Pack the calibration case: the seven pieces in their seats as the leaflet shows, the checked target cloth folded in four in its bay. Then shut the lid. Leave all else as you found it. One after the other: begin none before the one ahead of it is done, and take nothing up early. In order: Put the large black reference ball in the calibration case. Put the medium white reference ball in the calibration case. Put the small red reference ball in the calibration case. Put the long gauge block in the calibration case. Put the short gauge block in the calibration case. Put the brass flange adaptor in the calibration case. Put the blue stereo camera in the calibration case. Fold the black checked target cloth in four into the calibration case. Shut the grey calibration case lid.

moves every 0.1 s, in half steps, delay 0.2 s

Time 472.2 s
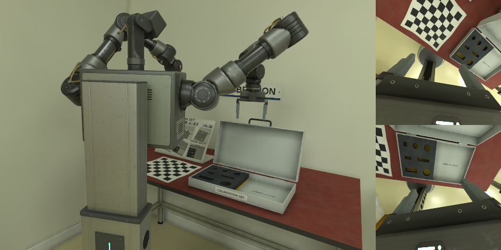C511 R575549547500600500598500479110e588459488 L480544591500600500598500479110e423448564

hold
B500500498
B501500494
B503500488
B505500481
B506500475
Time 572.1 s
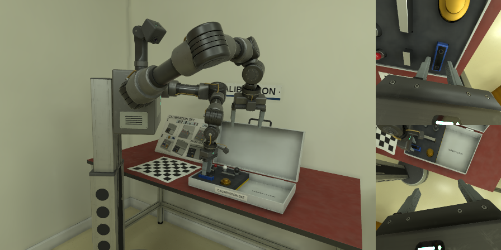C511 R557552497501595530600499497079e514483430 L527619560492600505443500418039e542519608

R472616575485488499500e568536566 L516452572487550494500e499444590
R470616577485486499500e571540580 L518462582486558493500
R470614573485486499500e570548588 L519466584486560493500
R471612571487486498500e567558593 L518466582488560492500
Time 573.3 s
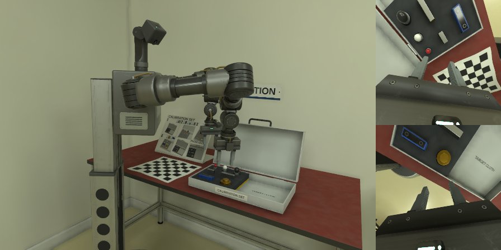C511 R545601527498599510599500517050e542504466 L534600592502599489401501483051e536501652

hold
hold
L498500500
B499500503
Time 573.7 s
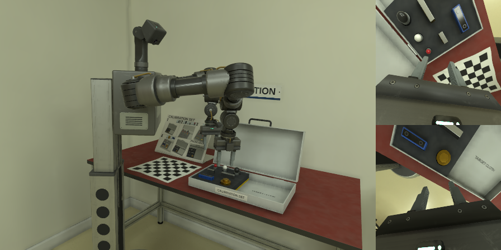C511 R545601527498599510599500517050e542504466 L534601592502599489401500483051e536501652

B495500511
B490500523
R496498503 L496498503 B484499538
B479499551
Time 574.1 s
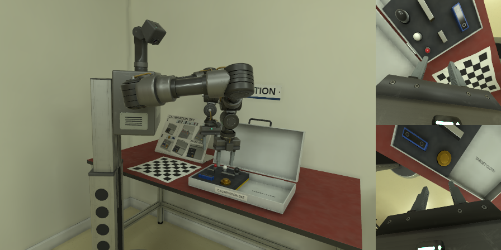C511 R544601528498599510598500518050e541504466 L533601593502599490402500482051e534501653

B474498563
R498498502 L496500503 B470497573
R498498502 B467497580
B464496583
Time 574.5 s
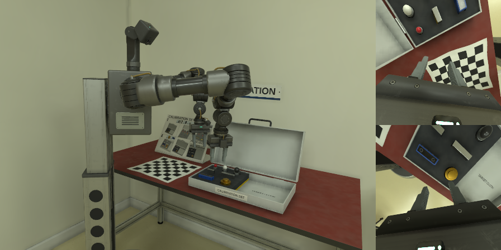C511 R536601546497599510594500534050e543504485 L514601608504599490406500466051e504501667

B462496586
B461495587
B463495584
B464496578
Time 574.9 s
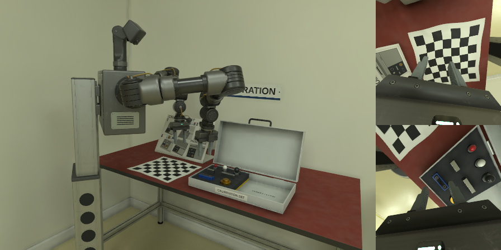C511 R522601566495599509585500552050e542504504 L487601622506599491415500448051e472501677

B465496572
B469496565
B473497557
B477497544
